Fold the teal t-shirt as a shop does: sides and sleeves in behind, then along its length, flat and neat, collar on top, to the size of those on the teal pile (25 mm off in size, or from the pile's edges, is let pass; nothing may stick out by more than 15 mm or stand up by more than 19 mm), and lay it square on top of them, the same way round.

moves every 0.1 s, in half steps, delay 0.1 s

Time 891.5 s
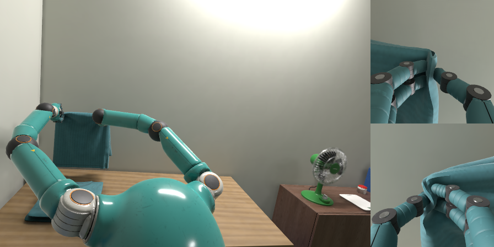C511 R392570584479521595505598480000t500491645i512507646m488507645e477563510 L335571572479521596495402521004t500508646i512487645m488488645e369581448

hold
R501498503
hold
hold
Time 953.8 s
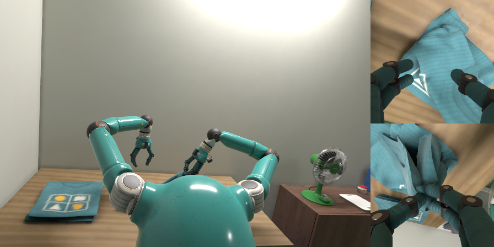C511 R516616529454588490549515414000t500485644i512499645m488500645e615584534 L454622561500600499585500552051t500534645i512467647m488467646e414571499

hold
hold
hold
hold
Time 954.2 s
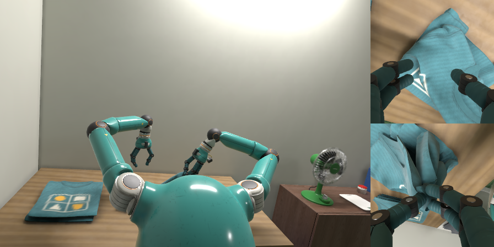C511 R516616529454588490549515414000t500485644i512499645m488500645e615584534 L454622561500600499585500552051t500534645i512467647m488467646e414571499

hold
hold
hold
hold
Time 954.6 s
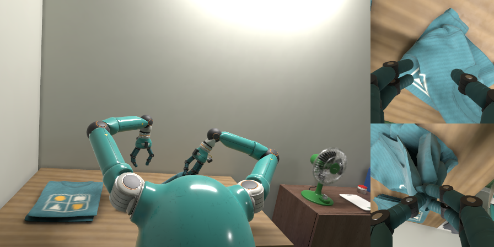C511 R516616529454588490549515414000t500485644i512499645m488500645e615584534 L454622561500600499585500552051t500534645i512467647m488467646e414571499

hold
hold
hold
hold
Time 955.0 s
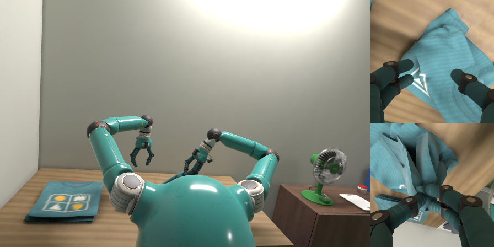C511 R516616529454588490549515414000t500485644i512499645m488500645e615584534 L454622561500600499585500552051t500534645i512467647m488467646e414571499

hold
hold
hold
hold
